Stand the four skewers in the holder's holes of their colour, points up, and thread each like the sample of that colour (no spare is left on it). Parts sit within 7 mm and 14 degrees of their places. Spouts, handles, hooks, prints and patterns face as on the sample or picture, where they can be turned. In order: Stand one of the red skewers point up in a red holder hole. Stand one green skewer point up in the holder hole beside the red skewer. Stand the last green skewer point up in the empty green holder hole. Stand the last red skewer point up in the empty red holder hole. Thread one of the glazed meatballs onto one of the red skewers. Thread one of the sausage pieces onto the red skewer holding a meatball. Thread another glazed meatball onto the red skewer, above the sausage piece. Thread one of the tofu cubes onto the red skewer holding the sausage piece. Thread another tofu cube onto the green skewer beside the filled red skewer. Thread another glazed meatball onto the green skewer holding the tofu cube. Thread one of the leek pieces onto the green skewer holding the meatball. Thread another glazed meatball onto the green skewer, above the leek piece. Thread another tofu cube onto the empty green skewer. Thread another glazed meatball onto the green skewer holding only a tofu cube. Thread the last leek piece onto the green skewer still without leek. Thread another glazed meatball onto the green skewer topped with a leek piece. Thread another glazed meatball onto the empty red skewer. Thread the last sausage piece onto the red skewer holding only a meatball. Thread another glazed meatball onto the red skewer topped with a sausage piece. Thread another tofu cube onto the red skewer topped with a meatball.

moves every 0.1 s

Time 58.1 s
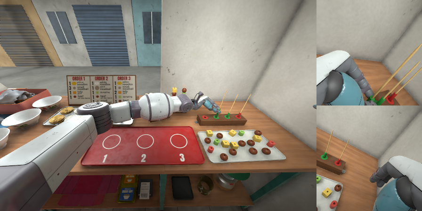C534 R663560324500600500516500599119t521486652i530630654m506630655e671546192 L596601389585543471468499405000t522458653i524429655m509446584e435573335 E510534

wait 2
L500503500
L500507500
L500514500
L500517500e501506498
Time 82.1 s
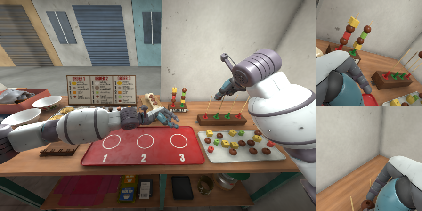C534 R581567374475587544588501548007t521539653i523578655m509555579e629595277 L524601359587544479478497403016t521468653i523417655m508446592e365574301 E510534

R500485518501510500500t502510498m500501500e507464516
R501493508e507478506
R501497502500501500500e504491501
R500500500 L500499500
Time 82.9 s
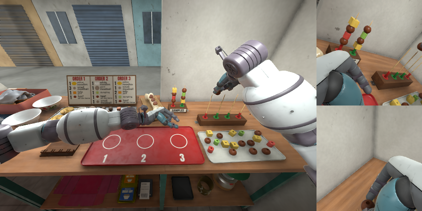C534 R581563381481587546593500537007t521539653i523578655m509556578e631586281 L524601359587544479478497403016t521468653i523417655m508446592e365574301 E510534

R495502511
R493503515501500500500
R494506514
R496509509
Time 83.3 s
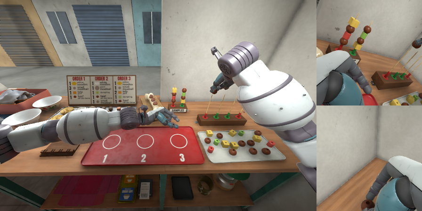C534 R579564386481586547593500537007t521539653i523578655m509556578e628586284 L524601359587544479478497403016t521468653i523417655m508446592e365574301 E510534

R498511503
R500512500
R500513500
R500515500
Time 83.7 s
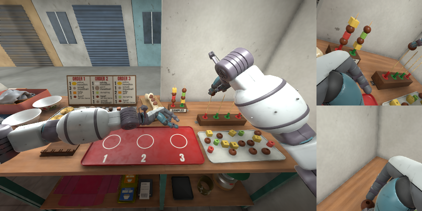C534 R578568386481586547593500537007t522539653i523578655m509556578e627589283 L524601359587544479478497403016t521468653i523417655m508446592e365574301 E510534

R500518501e503506494
R500519501
R500519501
R500519500
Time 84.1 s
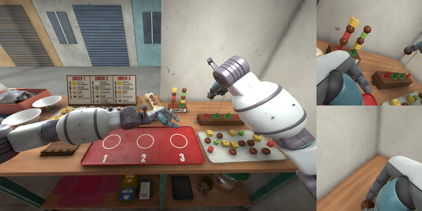C534 R578574386481586547593500537007t522540653i523578655m509556578e628591281 L524601359587544479478497403016t521468653i523417655m508446592e365574301 E510534

R500520500i502490497
R500520500
R500520500
R500520500
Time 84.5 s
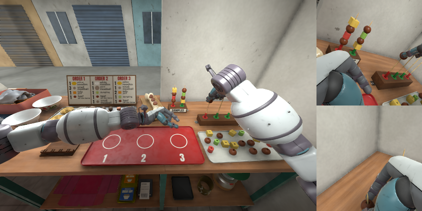C534 R578581386481586547593500537007t522540653i524578654m509556579e628595278 L524601359587544479478497403016t521468653i523417655m508446592e365574301 E510534

R500520501e503506492
R500520501
R501521500
R500521500
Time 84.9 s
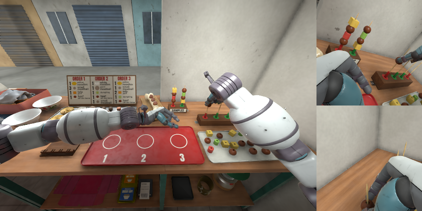C534 R578588386481586547593500537006t522540653i524578654m509556579e629598275 L524601359587544479478497403016t521468653i523417655m508446592e365574301 E510534

R500520500
R500520501
R500520501
R500520501
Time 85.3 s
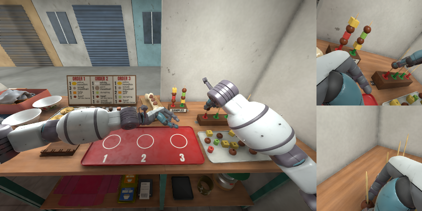C534 R578595387481586547593500537006t522540653i524578654m509556579e629601272 L524601359587544479478497403016t521468653i523417655m508446592e365574301 E510534

R500518500
R500515500e502503495
R500510500
hold
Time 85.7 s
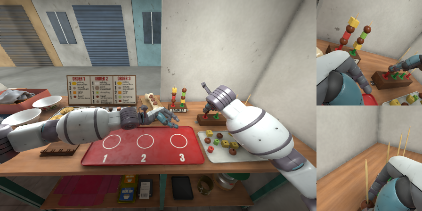C534 R578600386481586547593500537006t522540653i524578654m509556579e630603270 L524601359587544479478497403016t521468653i523417655m508446592e365574301 E510534

hold
hold
Rt502507498i501493498
R500500500t501502499i500498499
Rt500499500i500501500
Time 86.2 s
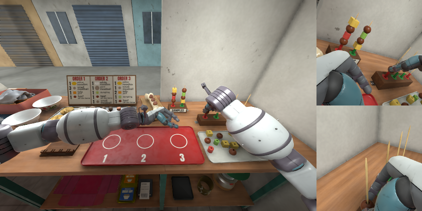C534 R578601386481586547593500537008t522539653i524578654m509556579e630603270 L524601359587544479478497403016t521468653i523417655m508446592e365574301 E510534

hold
Rt500499500
Rt500499500i500501500
Rt500497500i500503500
Rt500492500i499507500m500499504
R502500497t500490500i498509500m500498508
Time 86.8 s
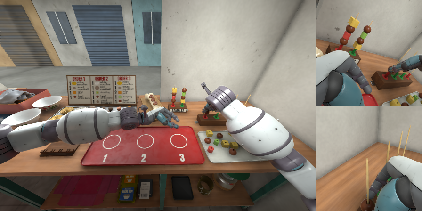C534 R578601386481586547593500537016t522533653i524584655m509555581e630603270 L524601359587544479478497403016t521468653i523417655m508446592e365574301 E510534

R504500491t500493500i499506500m500498509
R509499483t500497500i499502500m500499509
R515498477m499500506
R524499473500501500500m499501504
